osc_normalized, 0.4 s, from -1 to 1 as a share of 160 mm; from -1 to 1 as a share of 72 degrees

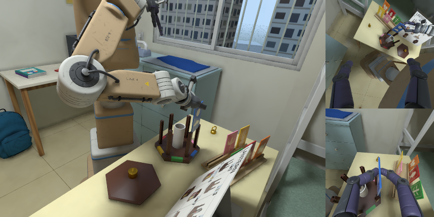R 311 -313 269, 75 42 -51, 51 -86 3, 0, tips 0 -8 145, 0 6 146. L 263 100 521, 14 -47 -87, -55 -77 33, 126, tips 0 75 146, 0 -74 147. Base. Camera -93 -896 597, 35 82 -45, 93 -35 7

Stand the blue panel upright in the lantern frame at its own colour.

[0.019, 0.014, -0.348, -0.016, 0.018, 0.001, 1.00, 0.000, 0.000, 0.000, 0.000, 0.000, 0.000, 0.000, 0.000, 0.000, 0.000, 0.000, 0.000, -1.00, 0.000, 0.000, 0.000, 0.000, 0.000, 0.000, 0.000, 0.000, 0.000]
